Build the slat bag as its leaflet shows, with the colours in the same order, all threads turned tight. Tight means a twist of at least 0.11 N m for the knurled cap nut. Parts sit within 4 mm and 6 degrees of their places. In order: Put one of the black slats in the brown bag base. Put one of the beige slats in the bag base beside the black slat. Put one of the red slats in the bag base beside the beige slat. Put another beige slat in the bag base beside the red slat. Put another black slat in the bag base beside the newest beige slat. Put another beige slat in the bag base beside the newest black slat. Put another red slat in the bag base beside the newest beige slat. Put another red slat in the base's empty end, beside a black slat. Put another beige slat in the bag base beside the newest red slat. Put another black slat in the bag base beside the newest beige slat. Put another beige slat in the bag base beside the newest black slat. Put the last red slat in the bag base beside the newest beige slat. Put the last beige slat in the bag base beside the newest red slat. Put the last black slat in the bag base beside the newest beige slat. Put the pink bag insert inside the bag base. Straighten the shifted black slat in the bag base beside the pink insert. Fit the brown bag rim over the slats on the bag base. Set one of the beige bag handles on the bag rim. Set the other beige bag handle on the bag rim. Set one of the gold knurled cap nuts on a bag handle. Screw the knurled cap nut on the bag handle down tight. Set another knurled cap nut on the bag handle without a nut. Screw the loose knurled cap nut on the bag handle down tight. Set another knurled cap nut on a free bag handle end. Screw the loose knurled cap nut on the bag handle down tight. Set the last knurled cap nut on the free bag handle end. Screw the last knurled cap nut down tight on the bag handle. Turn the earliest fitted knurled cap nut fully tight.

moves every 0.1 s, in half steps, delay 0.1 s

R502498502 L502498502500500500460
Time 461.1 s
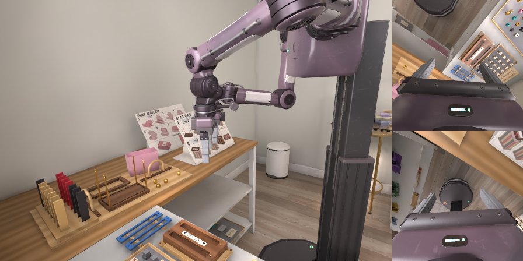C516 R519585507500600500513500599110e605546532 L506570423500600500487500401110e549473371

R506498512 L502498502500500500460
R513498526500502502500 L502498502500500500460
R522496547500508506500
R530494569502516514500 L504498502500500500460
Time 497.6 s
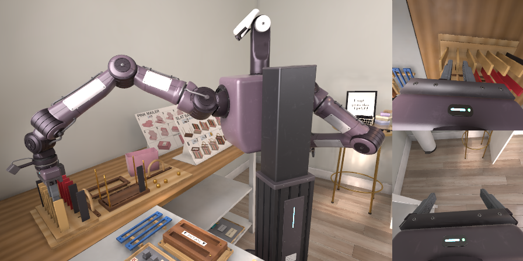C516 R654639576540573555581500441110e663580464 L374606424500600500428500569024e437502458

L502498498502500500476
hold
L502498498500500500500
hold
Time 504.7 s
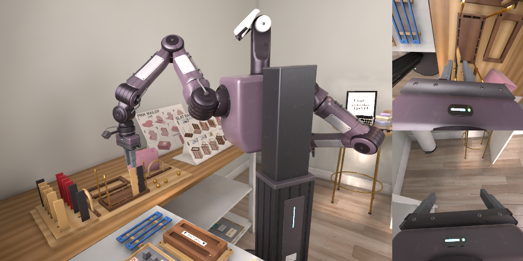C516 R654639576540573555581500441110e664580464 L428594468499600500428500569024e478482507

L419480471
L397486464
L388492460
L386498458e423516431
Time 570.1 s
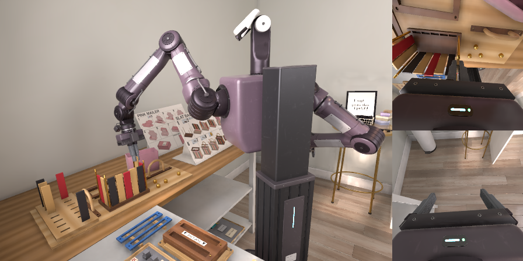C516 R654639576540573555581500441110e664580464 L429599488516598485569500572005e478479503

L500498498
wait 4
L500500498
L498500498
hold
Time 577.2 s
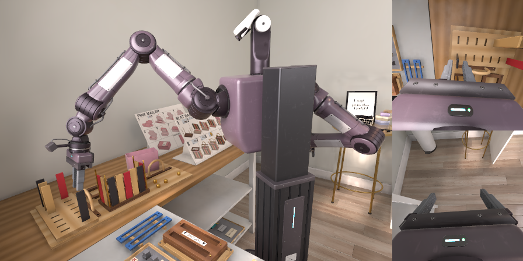C516 R654639576540573555581500441110e664580464 L392597429485598484428500569024e454482475

hold
hold
L504508500
L504518500
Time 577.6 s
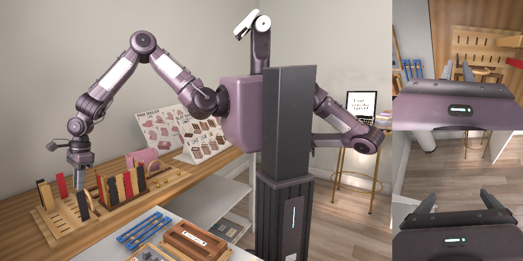C516 R654639576540573555581500441110e664580464 L393597429485598484428500570024e454482475

L504528500
L504532498
L502528498
L502518498
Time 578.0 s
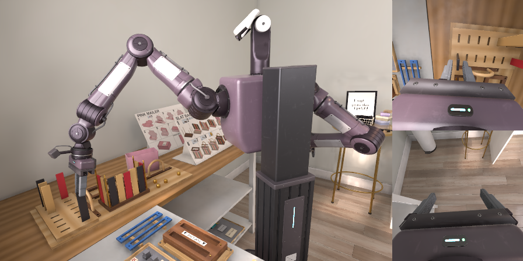C516 R654639576540573555581500441110e664580464 L393604429485598484428500569024e451484474

hold
L502500498500500502500
L502498500500500502476
hold
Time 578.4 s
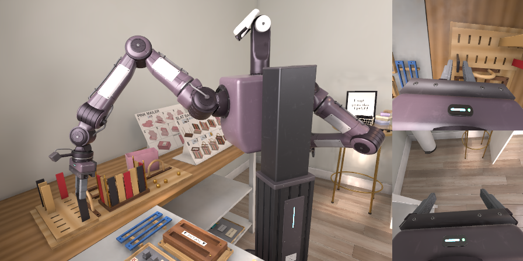C516 R654639576540573555581500441110e664580464 L393606429485597484428500570024e450486474

hold
hold
hold
hold
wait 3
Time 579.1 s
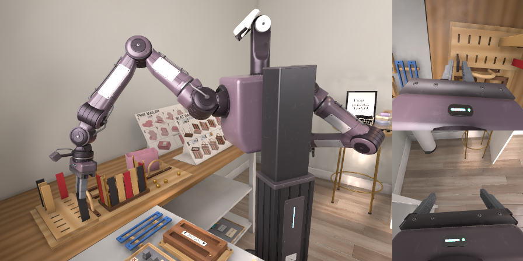C516 R654639576540573555581500441110e664580464 L393606429484597484428500569013e450486474

hold
hold
hold
L502484498
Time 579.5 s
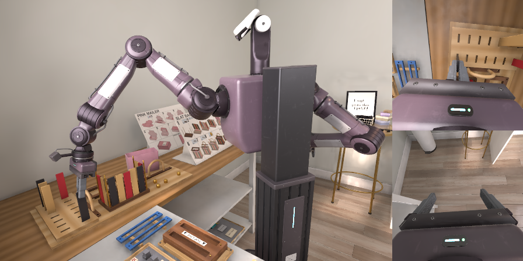C516 R654639576540573555581500441110e664580464 L393606429484597484428500569005e450486474

L502466498
L504442498
L504422500
L502400502e552456510
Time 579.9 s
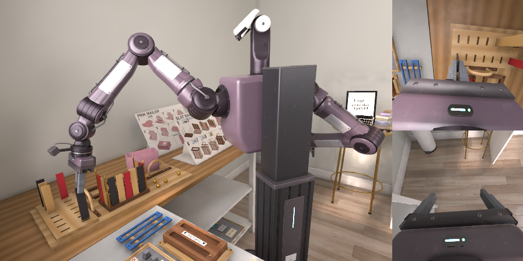C516 R654639576540573555581500441110e664580464 L393599429484597484428500569005e453482475

L504386506e560454510
L513392518e565458518
L519406535e567466524
L528430557
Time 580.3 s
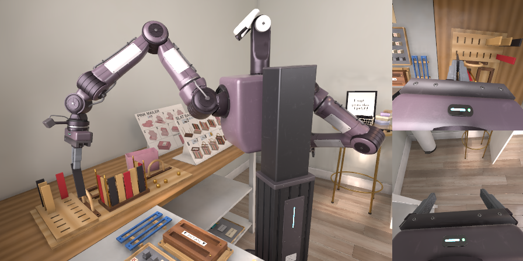C516 R654639576540573555581500441110e664580464 L394579431484597484428500570005e466473479

L537448575
L545470592
L550488606
L552506612
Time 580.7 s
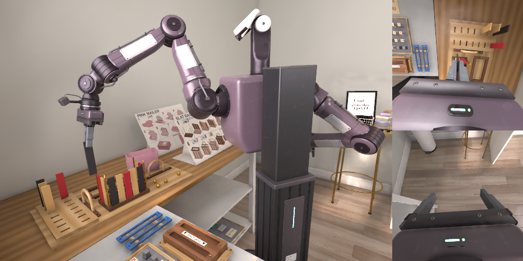C516 R654639576540573555581500441110e664580464 L402564448484597484428500569005e482468487

L552518610e563500530
L550538604
L546556596
L537580579
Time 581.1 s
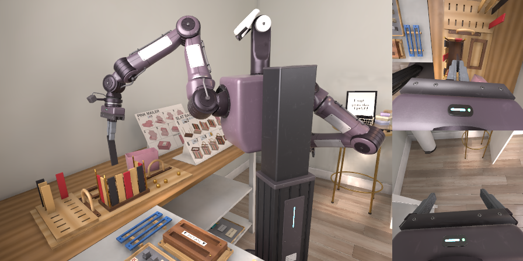C516 R654639576540573555581500441110e664580464 L413568472484597483428500569005e496469495

L528596563
L517598539
L509588520e453528526
L504566506
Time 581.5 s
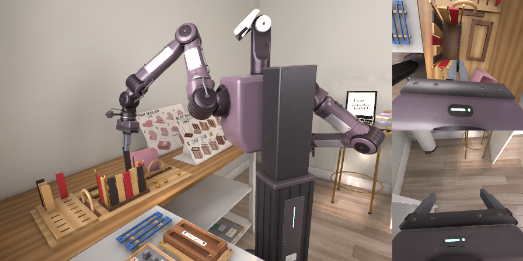C516 R654639576540573555581500441110e664580464 L419588487484597483428500569005e493474504

L502542500
L502522498
L500508498500498500500
L500502498
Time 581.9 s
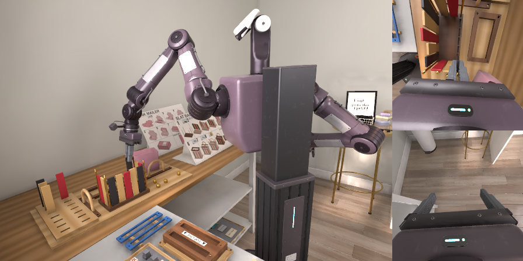C516 R654639576540573555581500441110e664580464 L420599488484597484428500569005e487478507

hold
hold
hold
hold
hold
L500500498
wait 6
L500504500500502500500
L500508502
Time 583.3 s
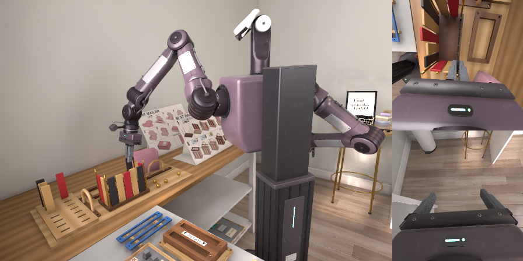C516 R654639576540573555581500441110e664580464 L420599488485597483427500569005e486478507

L500512502
L500512500
L500512498
L500512498
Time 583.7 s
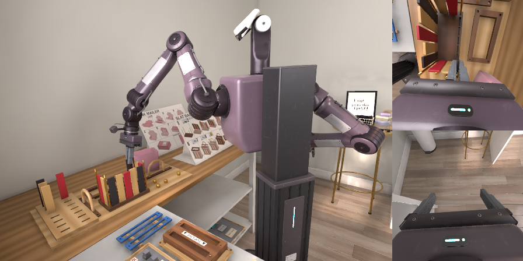C516 R654639576540573555581500441110e664580464 L420602488485597484428500569005e485480508

L502514498
L502512498
L500506498
hold
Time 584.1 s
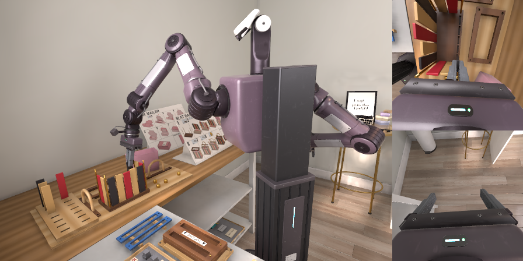C516 R654639576540573555581500441110e664580464 L420604488485597484428500569005e483481509

hold
L500502498500500500510
L500502498500500500507
hold
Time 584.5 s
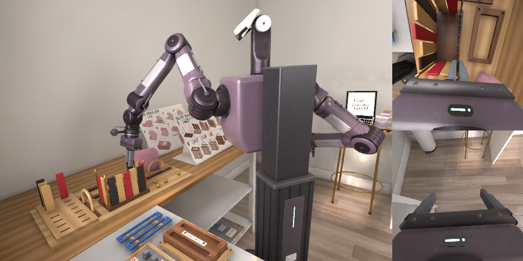C516 R654639576540573555581500441110e664580464 L420605488485597484428500569005e483481509

hold
hold
hold
L502490498
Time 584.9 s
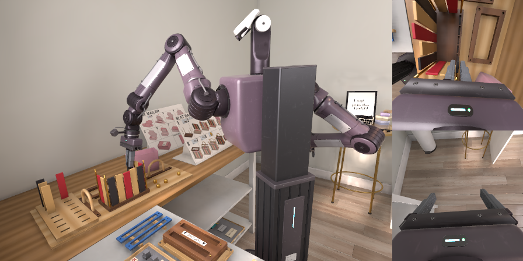C516 R654639576540573555581500441110e664580464 L420605488485597483428500569012e483482509

L500474498
L500460498502500500512
L500450496
L488452488
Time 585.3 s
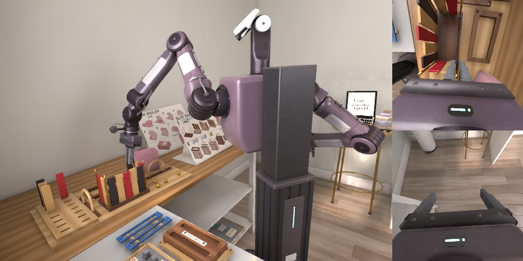C516 R654639576540573555581500441110e664580464 L420600488485597484428500569012e486479507

L469462477500500498500
L447474464504500496500e459492472
L426482451506500494500e430498461
L412488437506500494500e416508455
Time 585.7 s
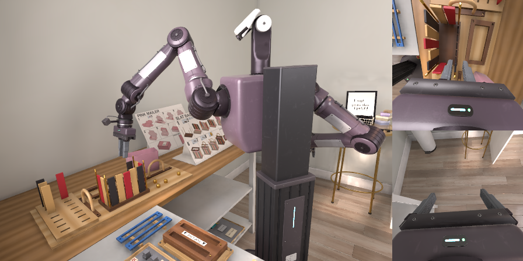C516 R654639576540573555581500441110e664580464 L415592485485598485428500569024e484476503

L405492431508500494500
L405496431508500494500
L405496433506500494500
L406498435506500494500
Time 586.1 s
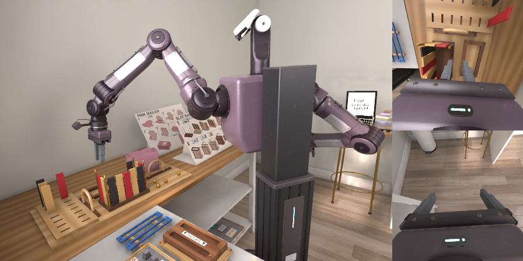C516 R654639576540573555581500441110e664580464 L396590472491599490428500569024e465479491

L405500433508500496500
L405504433508500496500
L405506433508500496500
L414510439506500496500
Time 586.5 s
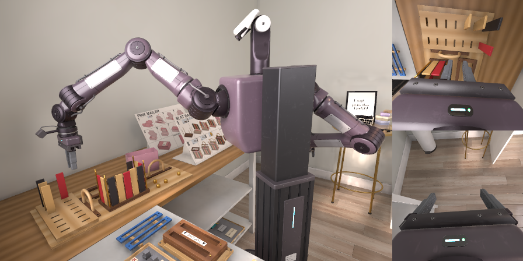C516 R654639576540573555581500441110e663580464 L372590456497600496428501570024e447489474

L426514449506500496500
L445518462
L467520477
L486516491500500502500
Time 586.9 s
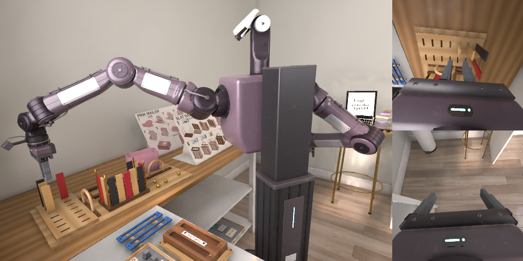C516 R654639575540573555581500441110e663580464 L356594444501600500428501569024e436505456

L498510498
hold
L502500498
hold
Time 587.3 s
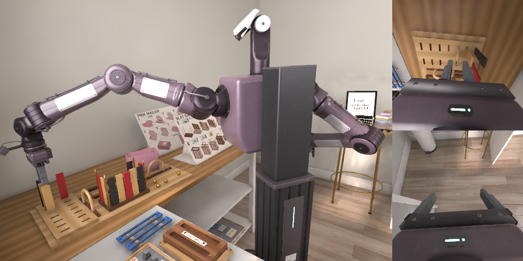C516 R654639576540573555581500441110e663580464 L354597443500600500428500570024e435508455

hold
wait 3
L504496500
L506496500
hold
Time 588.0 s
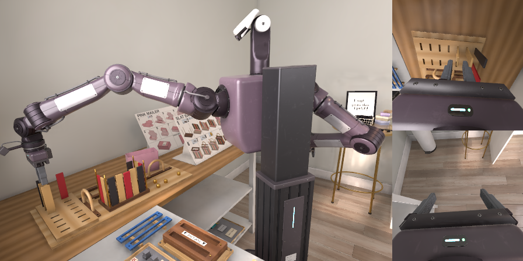C516 R654639576540573555581500441110e663580464 L353597443500600500428500569024e435508455

hold
hold
L502508500
L502520500
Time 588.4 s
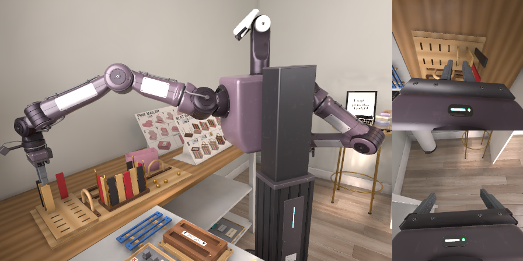C516 R654639576540573555581500441110e663580464 L354597443500600500428500569024e435508455

L502528500
L502530500
L504526500
L504516498
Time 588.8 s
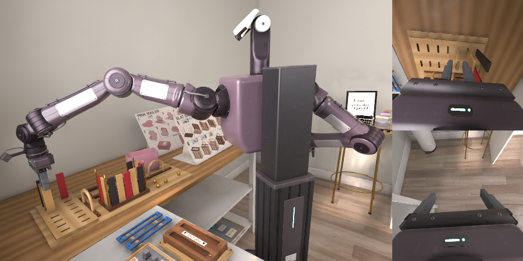C516 R654639576540573555581500441110e663580464 L354604444500600500428500569024e434511455

L504508498
hold
hold
L502496500500500500476
hold
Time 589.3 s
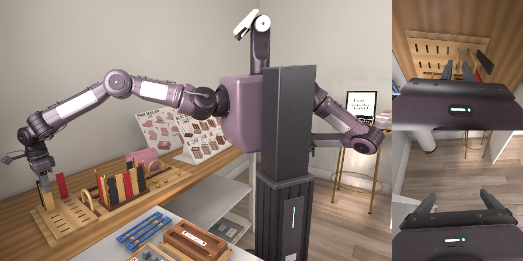C516 R654639576540573555581500441110e663580464 L354606443500600500428500569024e433512456

L502498498
hold
hold
hold
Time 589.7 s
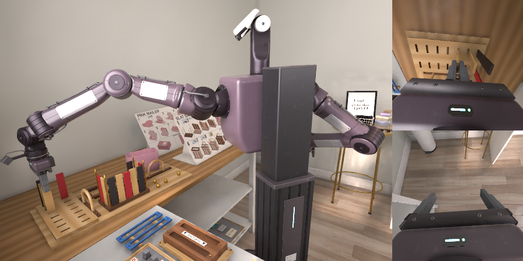C516 R654639576540573555581500441110e663580464 L354606443500600500428500569005e433513455

hold
hold
L502484500
L504468500
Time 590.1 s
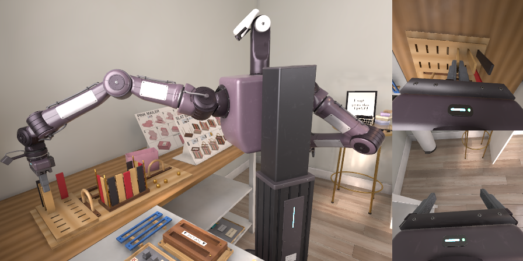C516 R654639576540573555581500441110e663580464 L354606443500600500428500569005e433513455

L506444500
L508424502
L516400507
L529388515
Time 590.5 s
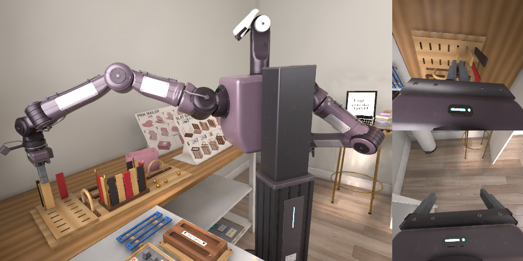C516 R654639576540573555581500441110e663580464 L354595444500600500428500569005e436506456

L545390526
L563402538
L582422551
L594444559
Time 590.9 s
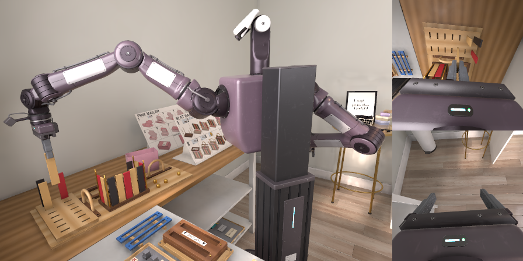C516 R654639576540573555581500441110e663580464 L361574448500600500428500570005e446488461

L602468564
L607488566
L607504566
L605518566
